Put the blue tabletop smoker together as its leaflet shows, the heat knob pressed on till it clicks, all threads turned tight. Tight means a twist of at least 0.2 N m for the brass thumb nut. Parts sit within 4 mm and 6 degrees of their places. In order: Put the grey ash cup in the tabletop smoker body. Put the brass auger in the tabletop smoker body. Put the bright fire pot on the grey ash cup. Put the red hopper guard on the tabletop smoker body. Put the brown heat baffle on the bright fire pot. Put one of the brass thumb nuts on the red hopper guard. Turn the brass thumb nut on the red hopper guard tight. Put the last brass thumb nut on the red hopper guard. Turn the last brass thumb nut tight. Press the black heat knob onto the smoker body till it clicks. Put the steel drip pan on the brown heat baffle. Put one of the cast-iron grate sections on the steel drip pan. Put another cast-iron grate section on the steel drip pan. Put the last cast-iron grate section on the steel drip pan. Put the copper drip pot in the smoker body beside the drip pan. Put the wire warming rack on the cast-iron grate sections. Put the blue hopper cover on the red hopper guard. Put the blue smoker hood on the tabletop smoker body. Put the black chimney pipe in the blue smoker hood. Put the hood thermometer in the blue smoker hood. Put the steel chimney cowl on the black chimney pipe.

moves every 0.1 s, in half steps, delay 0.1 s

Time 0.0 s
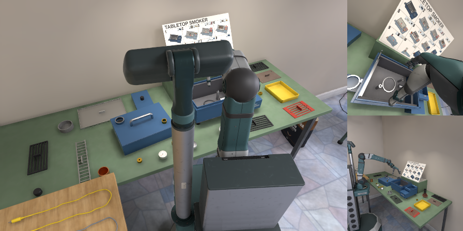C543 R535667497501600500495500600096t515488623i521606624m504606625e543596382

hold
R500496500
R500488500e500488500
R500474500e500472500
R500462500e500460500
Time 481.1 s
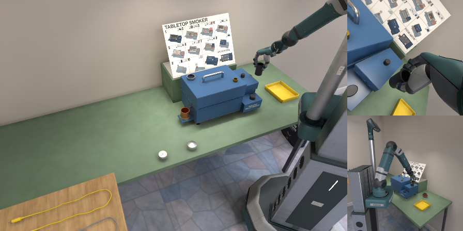C543 R609674536500600500444500583031t515523624i524570626m507570625e664562460

R396456480500480500500
R393456478501482502500
R393458478501482502500
R394460480500482500500
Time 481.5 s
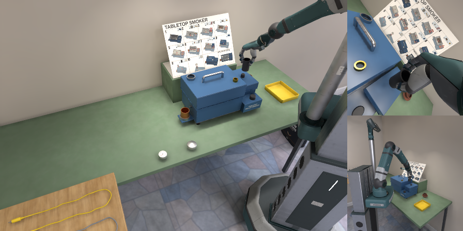C543 R590666532500600500434500575031t515523624i524570626m507570625e660563459

R394462480500484500500
R391466479501484502500
R389474477501484502500
R389482477501486502500
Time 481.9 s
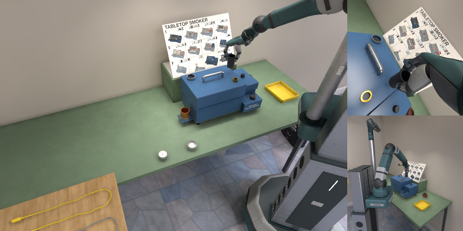C543 R567658528501600500425500566031t515523624i524570626m507570625e651567460

R389490477501486502500
R389492477501486502500
R389494479501486502500
R389500479501488502500
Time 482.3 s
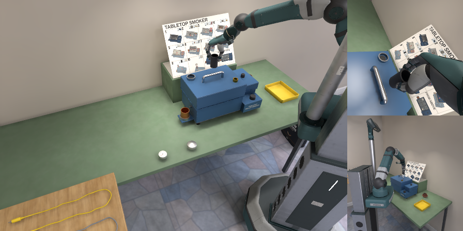C543 R543655524500600500418500557031t515523624i524570626m507570625e638575463

R392508481501488502500
R409522482501490502500
R434538486501494502500
R461544492501496502500
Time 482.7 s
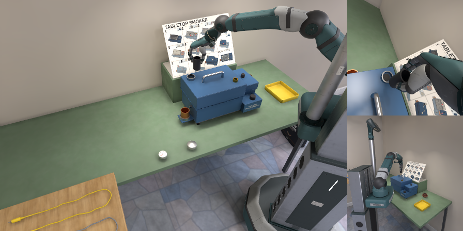C543 R521657520501600500413501549031t515523624i524570626m507570625e624590465

R483538498
R496526499
hold
hold
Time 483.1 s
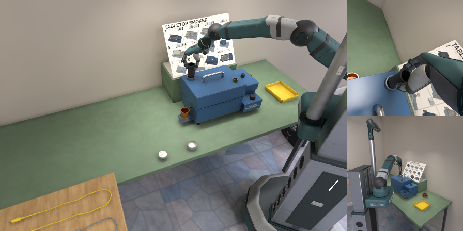C543 R516665519500600500412500548031t515523624i524570626m507570625e619597466

hold
hold
R500500500t504531490m499485494
R500504500
R502508499501502502500
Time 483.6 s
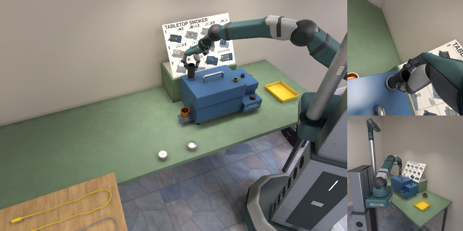C543 R516665519500600500412500548031t515523624i524570626m506570625e619597466

R502510499
R501510498499502502500
R501512498499502502500
R502512499
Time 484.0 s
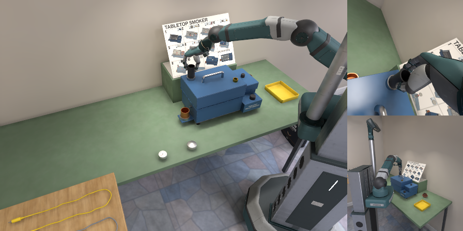C543 R516667519498600500413499549031t516523624i524570626m506569625e620597466

R502516501
R500500500500500500500
R501498502
hold
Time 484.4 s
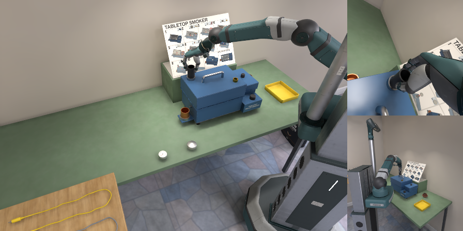C543 R516667518498600500413498549031t516523624i524570626m506569624e620597466

hold
hold
hold
hold
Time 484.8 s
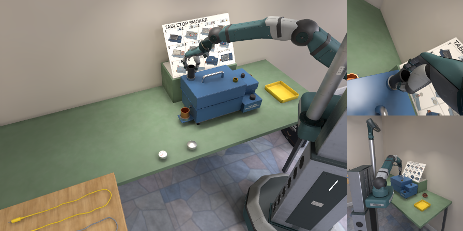C543 R516667519498600500413498549031t516523624i524570626m506569625e620597466

R502498499t501531489m500486495
R502494501498502501500
R502496501496504499500
R501500502496506499500
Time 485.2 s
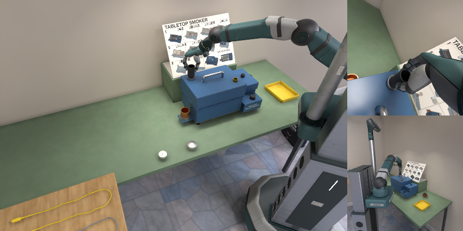C543 R516667519498600499414499551031t515523624i524569626m506569625e620597466

R501506502
R500510500
R502514499
R502518501
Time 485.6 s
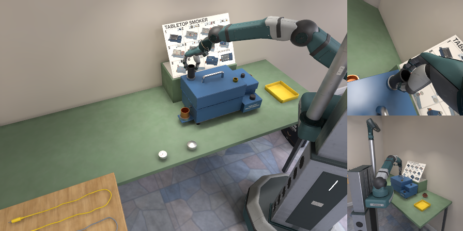C543 R516667519497600498415499552031t515523624i524569626m507569625e619597466

R500500500500500500500
hold
hold
R502498499
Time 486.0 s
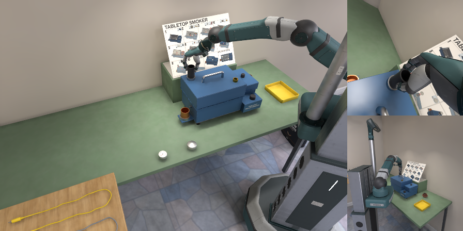C543 R516668519498600498415499552031t515523624i524569626m507569625e619597466

hold
hold
hold
R502500499
R500504500
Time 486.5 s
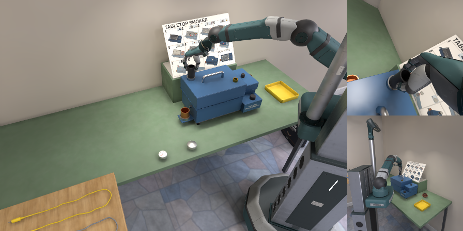C543 R516667519497600498415499552031t515523624i524569626m507569625e620597466

R500508500
R500510500
R502508499
R502510499
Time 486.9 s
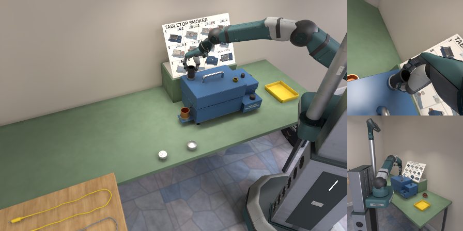C543 R516669519497600498415499552031t515523624i524569626m507569625e619598467

R500510500
hold
Rt504531490
hold
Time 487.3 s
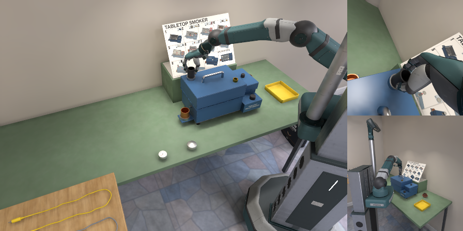C543 R516671519497600498415499552031t515523624i524569626m507569625e619598467

hold
Rt502523494i498487497m499490497
Rt500507499i499496499m500497499
Rt500499500i500501500m500501500
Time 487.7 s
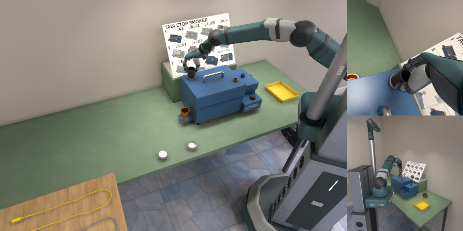C543 R516671519497600498415499552032t515523624i524569626m506569625e619598467

Rt500497500i500504500m501504500
Rt500495500i500506500m500506500
Rt500492499i500510499m500511500
Rt500494500i500507500m500506501
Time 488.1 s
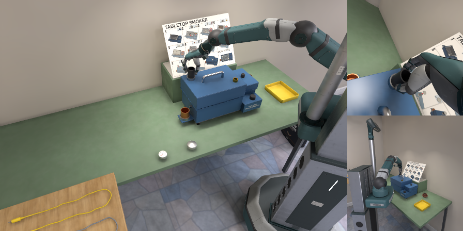C543 R516671519497600498415499552041t515518625i524574626m507574625e619598467

Rt500497500i500503500m500503500
hold
Rt500501500
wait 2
R500474500t500497500i500503500m500504500
R500448500
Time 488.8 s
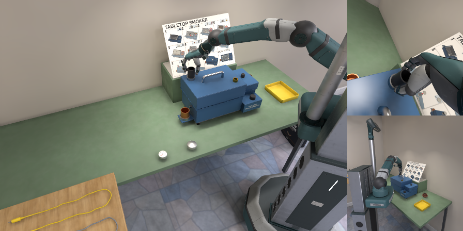C543 R516671519498600498415499552050t515514624i524579626m507579625e619598467

R502436499m500503500
R502442499
R500464500
hold
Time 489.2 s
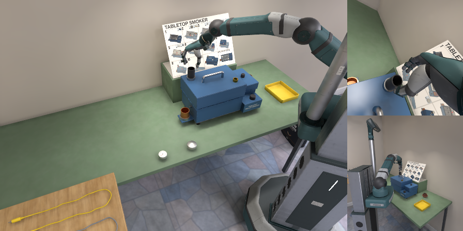C543 R516658519497600498415499552056t515511624i524582626m507582625e621595466

R500498500
hold
hold
B496500499
B490500497
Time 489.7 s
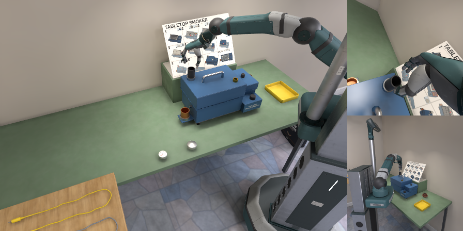C543 R516658519497600498415499552056t515511624i524582626m507582625e621595466

B483500495
B476500493
B469500491
B462500488
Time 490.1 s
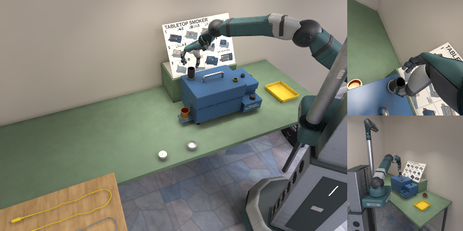C543 R514658514497600498415499553056t515511624i524582626m507582625e619595460

B457501486
B451501485
B446501485
B441501484
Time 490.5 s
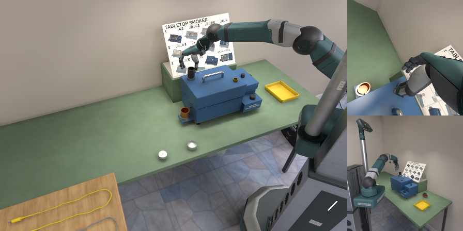C543 R511658502497600498418499557056t515511624i524582626m507582625e614595446

B437501482
B434501481
B431501480
R502500501 B429501479
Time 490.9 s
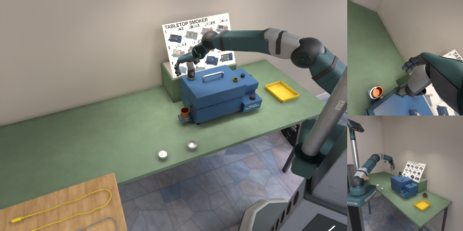C543 R506658486497600498421499561056t515511624i524582626m507582625e605595424

B428502478
B427502478
R500500500 B428501480
B429501481
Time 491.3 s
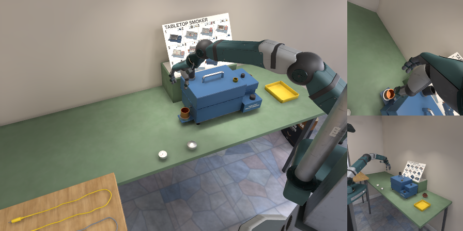C543 R497658466497600498426499567056t515511624i524582626m507582625e591595394

B430501479
B432502480
B436501481
B440501484
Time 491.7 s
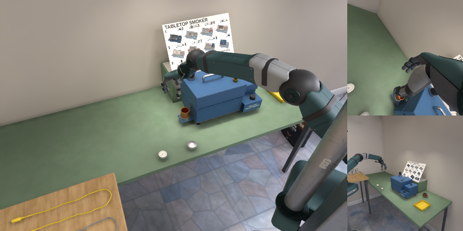C543 R491658451497600498430499571056t515511624i524582626m507582625e581595377

R500500500 B444501484
B448501484
B453501487
B459501489
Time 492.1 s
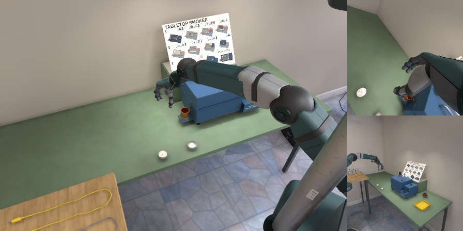C543 R483658438497600499433499574056t515511624i524582626m507582625e570595359

B466501491
B472501492
B479500495
B486500497
